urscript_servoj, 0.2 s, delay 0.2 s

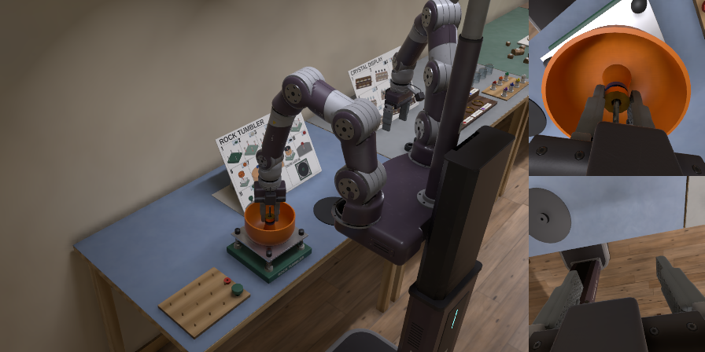R joints 35 6 11 130 0 34 -35, 282 -343 306, -1 0 -100, 0 -100 0, 94. L joints 4 12 52 100 0 17 132, 357 209 159, -1 0 -100, 68 73 -1, 31. Torso joints 814. Base. Camera -537 1153 1219, 57 -59 -57, -72 -70 0
servoj([0.6066, 0.1008, 0.1887, 2.2726, -0.0029, 0.5876, -0.6047]) # right
rq_move(0) # right
servoj([0.0719, 0.2050, 0.9017, 1.7531, 0.0060, 0.2893, 2.3124]) # left
rq_move(172) # left
set_torso([0.814])
set_base([0.000, 0.000, 0.0000])

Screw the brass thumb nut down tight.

servoj([0.0677, 0.2096, 0.8971, 1.7579, -0.0123, 0.2833, 1.4406]) # left
rq_move(203) # left
set_base([0.000, 0.000, -0.0001])
